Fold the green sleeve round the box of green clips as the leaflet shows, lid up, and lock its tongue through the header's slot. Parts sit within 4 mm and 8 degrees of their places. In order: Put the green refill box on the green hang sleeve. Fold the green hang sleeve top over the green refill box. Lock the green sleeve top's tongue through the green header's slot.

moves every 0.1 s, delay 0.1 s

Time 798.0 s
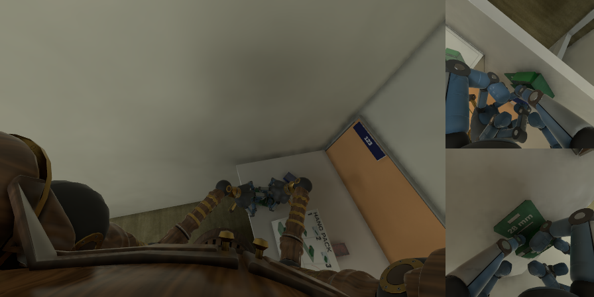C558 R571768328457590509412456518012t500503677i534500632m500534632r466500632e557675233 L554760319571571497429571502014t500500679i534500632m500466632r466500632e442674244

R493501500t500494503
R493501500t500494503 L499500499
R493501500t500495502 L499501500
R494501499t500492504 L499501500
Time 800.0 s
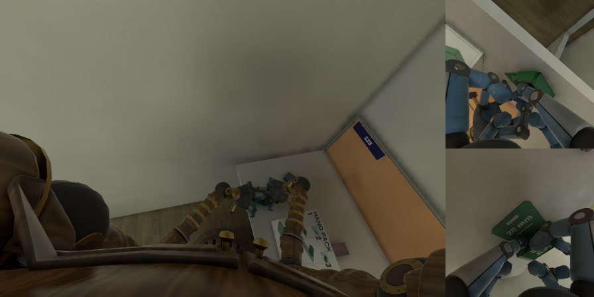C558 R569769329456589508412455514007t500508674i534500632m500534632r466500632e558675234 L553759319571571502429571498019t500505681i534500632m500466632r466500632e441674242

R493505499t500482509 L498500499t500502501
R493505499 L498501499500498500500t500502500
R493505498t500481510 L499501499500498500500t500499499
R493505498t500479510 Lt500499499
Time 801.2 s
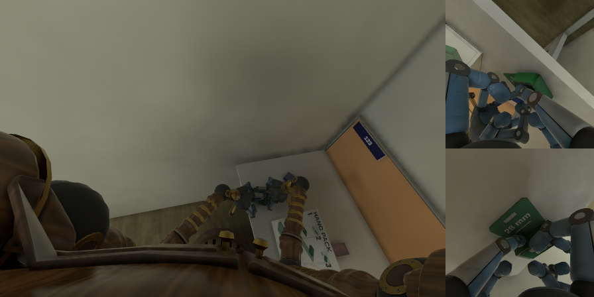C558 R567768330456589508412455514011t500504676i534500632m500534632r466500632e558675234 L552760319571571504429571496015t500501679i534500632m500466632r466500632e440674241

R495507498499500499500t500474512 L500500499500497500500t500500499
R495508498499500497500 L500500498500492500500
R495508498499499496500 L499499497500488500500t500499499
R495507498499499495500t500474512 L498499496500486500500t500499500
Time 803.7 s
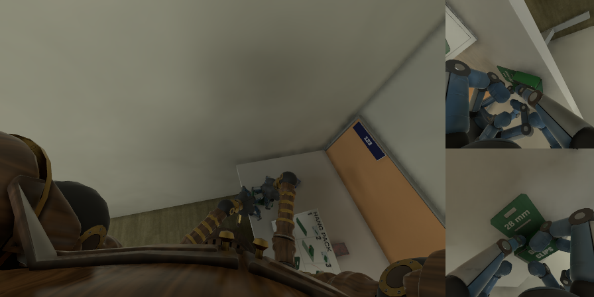C558 R567768330478597503403478512011t500504676i534500632m500534632r466500632e554675231 L552760318564571529435571471015t500501679i534500632m500466632r466500632e440671228

Rt500476511 L499504500t500501500
Rt500477511 L499505500t500501500
Rt500478511 L499506500
R498508498t500477511 L499505500
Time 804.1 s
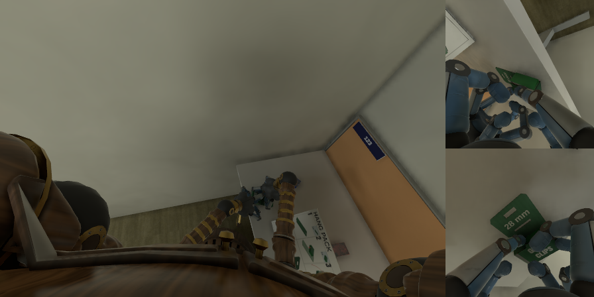C558 R567768330478597503403478512011t500504676i534500632m500534632r466500632e554675231 L552762318564571529435571471011t500497677i534500632m500466632r466500632e440671228

R498505499t500476511 L499505501
R498500499t500475511
R500496499500500500500t500476510
R503491500500501502500t500477509 Lt500509505
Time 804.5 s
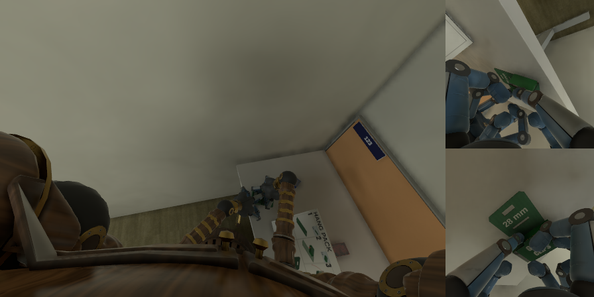C558 R566766330478597503403478512018t500497681i534500632m500534632r466500632e554674231 L552763318565571529436571471008t500493674i534500632m500466632r466500632e440671229

R507488500500501503500t500484506 Lt500510506
R512487499500501502500t500489503 Lt500511506
R516488496500502501500t500510497 Lt500512507
R521491492499503497500t500517494 Lt500513507
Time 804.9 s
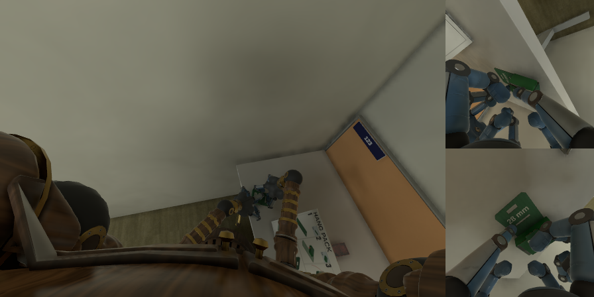C558 R569761330475597504404474514037t500478688i534500632m500534632r466500632e554675231 L551763318565571529436571471008t500494675i534500632m500466632r466500632e440671228

R524495490498503492500t500516494 Lt500515508
R523499489498503487500t500512495 Lt500514508
R520502490497503485500t500506497 Lt500514508
R514504492497502487500t500504498 Lt500516508
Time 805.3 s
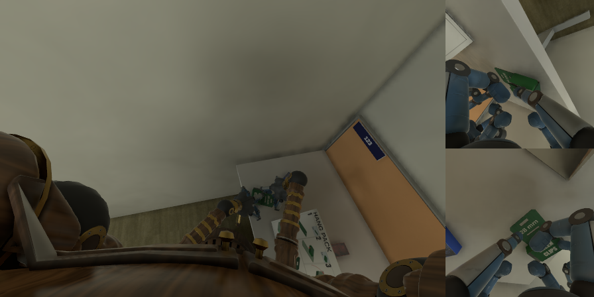C558 R580760326488599502403488519018t500497681i534500632m500534632r466500632e552674229 L551762318565570529436571471010t500495676i534500632m500466632r466500632e440671228

R509505496498501490500t500501499 Lt500515508
R504504498t500501499 Lt500516508
R501501499500500498500 Lt500517508
hold
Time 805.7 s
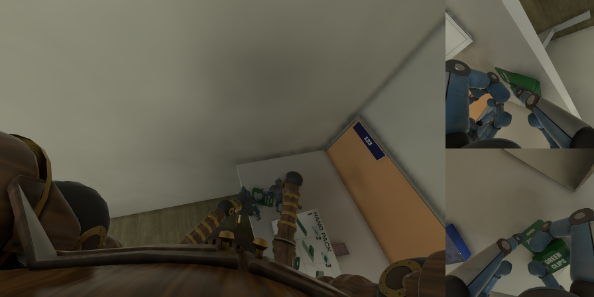C558 R585761324499600500402499520015t500500679i534500632m500534632r466500632e551674228 L552762318565570529436571471010t500495677i534500632m500466632r466500632e440671228

hold
R498507499 Lt500520509
R498514499 L498506498t500521510
R498514500 Lt500521510
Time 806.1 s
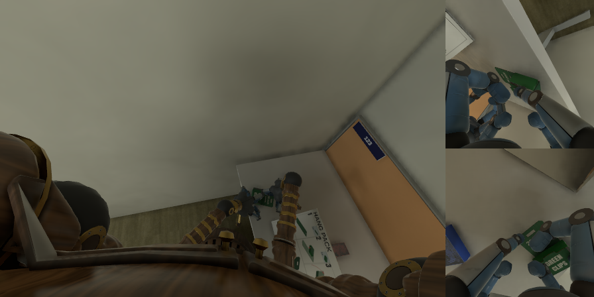C558 R584764324500600500402500520015t500500679i534500632m500534632r466500632e551674227 L552762318565570529436571471010t500496676i534500632m500466632r466500632e440671228

R499510500 L498507498t500522510
R498506499 Lt500523510
R498503500 Lt500524511
R496502500 Lt500522511
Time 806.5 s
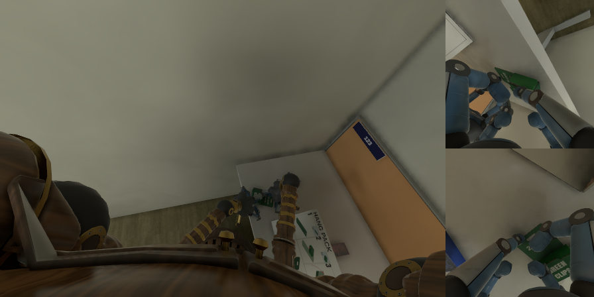C558 R584767325500600500402500521014t500501678i534500632m500534632r466500632e552674228 L551762318565570530436571471010t500496676i534500632m500466632r466500632e440671228

R494502500t500499501 Lt500525512
R493502501
R493502501
Rt500499500 Lt500526511
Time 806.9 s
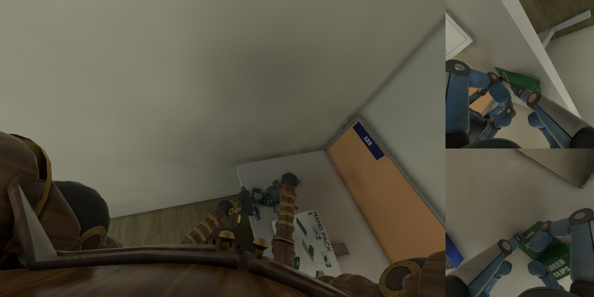C558 R582767325500600500402500520015t500500679i534500632m500534632r466500632e552674228 L551762318565570530436571472010t500496677i534500632m500466632r466500632e440671229

Rt500498501
Rt500499500 Lt500528512
Rt500500499 Lt500528512
R497502499t500501499 Lt500529512
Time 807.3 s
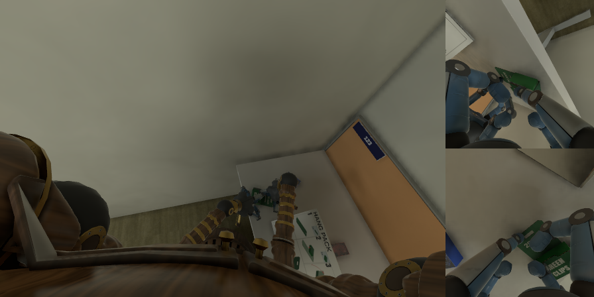C558 R582767325500600500402500521017t500498680i534500632m500534632r466500632e552674228 L551762318565570530436571472011t500497677i534500632m500466632r466500632e440671229

R497499499500500502500
R497496500500500503500e495500501
R497492500501500504500e495500500 Lt500527512
R497488500501500505500
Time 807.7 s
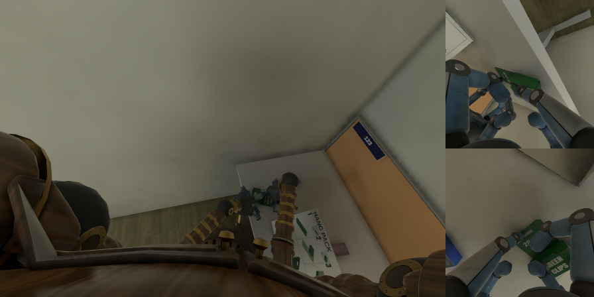C558 R581766325498600500402498521019t500496681i534500632m500534632r466500632e551674228 L551762318565570530436571472011t500497676i534500632m500466632r466500632e439671228

R496486500501500506500t500505498
R495486500502500507500
R493486501502500508500t500508496
R492486501501500508500
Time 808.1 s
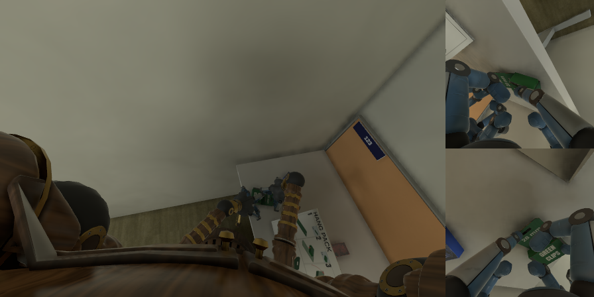C558 R580760326489599503403489521021t500494682i534500632m500534632r466500632e550674228 L551762318565570530436571472011t500497676i534500632m500466632r466500632e439671228

R490487501501500508500t500509495 Lt500527512
R490488501501500508500t500510495
R499492498500500503500t500511494 L498506498
R509498495499500497500t500510494 L499505499
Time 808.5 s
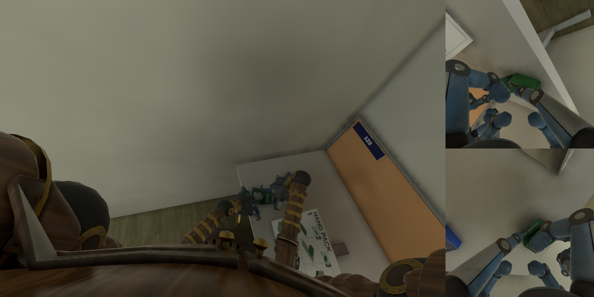C558 R577754326480598505404479521015t500500679i534500632m500534632r466500632e550674228 L551762318565570530436571472012t500497676i534500632m500466632r466500632e439671228

R517504495499500495500t500501499 L499504499t500527512
R517508496499500495500t500495503 L499504499
R511507497 Lt500526510
Rt500496502
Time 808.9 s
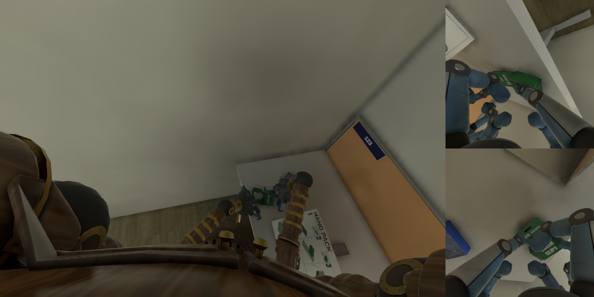C558 R584756324486599503403486521013t500503677i534500632m500534632r466500632e551674228 L552761318565570530436571472015t500501679i534500632m500466632r466500632e440671228

Lt500524509
Lt500527511
R500501500 Lt500528511
R503509499499500498500 L498506498t500526511
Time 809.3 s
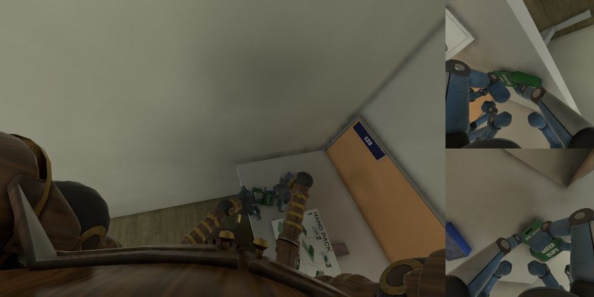C558 R584756324486599503403486521015t500500679i534500632m500534632r466500632e551674228 L552761318565570530436571472016t500502678i534500632m500466632r466500632e440671228

R505518498499500496500 Lt500524510
R502521499499500496500 L498507499t500523510
R498519500 L498506499t500521509
R495513500 Lt500519509
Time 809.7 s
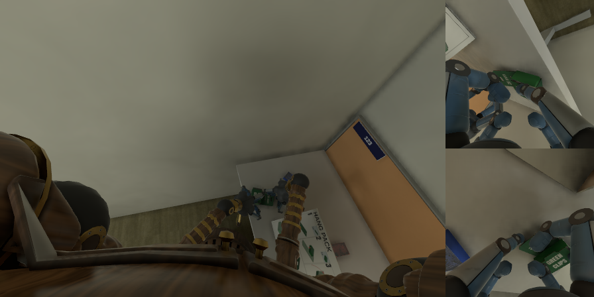C558 R586763324490600502403490521015t500500679i534500632m500534632r466500632e552674229 L552760318565570530436571472017t500503679i534500632m500466632r466500632e440671228

R492506501501500499500 Lt500517508
R489502502 L499505499t500512506
R487500502500500500500 L499504499t500510505
R489495502500500502500
